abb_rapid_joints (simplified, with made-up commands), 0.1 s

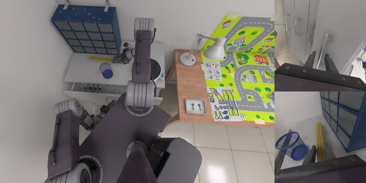R joints 58 70 95 85 58 18, 455 -408 209, 75 39 -53, 46 -89 0, 31. L joints -33 99 102 140 72 -94, 282 -146 48, 15 -82 -55, 30 -50 81, 34. Torso joints 718. Camera -25 -50 937, 22 -31 -92, -81 -58 0
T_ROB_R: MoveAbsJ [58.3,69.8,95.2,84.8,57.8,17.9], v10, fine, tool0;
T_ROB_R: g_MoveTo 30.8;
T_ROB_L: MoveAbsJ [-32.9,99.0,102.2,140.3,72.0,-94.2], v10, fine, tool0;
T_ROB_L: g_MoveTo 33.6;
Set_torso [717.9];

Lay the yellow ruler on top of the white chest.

T_ROB_R: MoveAbsJ [56.7,69.9,94.9,84.9,53.9,18.7], v100, fine, tool0;
T_ROB_R: g_MoveTo 0.3;
T_ROB_L: MoveAbsJ [-31.6,98.9,103.0,139.2,72.4,-94.8], v60, fine, tool0;
